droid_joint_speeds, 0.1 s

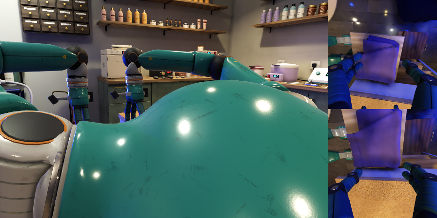R joints 138 51 -82 87 -67 95 -114, 526 -55 868, -10 0 -99, 99 2 -10, 92, tips 0 -55 146, 12 54 147, -12 54 147. L joints 140 63 -89 95 -65 93 62, 521 129 867, -9 0 -100, 100 2 -9, 91, tips 0 55 146, 12 -54 147, -12 -54 147. Torso joints 270. Base. Camera -178 204 1102, 86 -45 -22, -46 -89 1

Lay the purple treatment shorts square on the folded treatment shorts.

[0.34, 0.10, -0.10, 0.27, 0.15, -0.06, 0.21, 0.22, 0.000, -0.011, 0.000, 0.000, 0.015, 0.000, 0.000, 0.011, 0.000, 0.27, 0.22, 0.02, 0.33, 0.07, 0.04, 0.18, 0.22, 0.000, 0.012, 0.000, 0.000, -0.011, 0.000, 0.000, -0.011, 0.000, -0.006, 0.000, 0.000, 0.00]
